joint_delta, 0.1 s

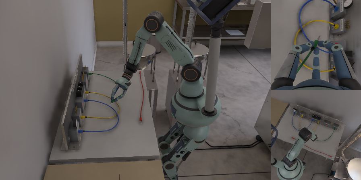R joints 22 30 127 -83 -53 83, 464 11 930, 51 62 -60, 86 -36 36, 13, tips 0 -14 150, 14 7 147, -11 8 151. Torso joints 282. Base. Camera 437 1266 1856, -7 -82 -57, -100 7 2

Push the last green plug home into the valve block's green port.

R482491507610543496487t500507497i500500500m508490495 B500500500
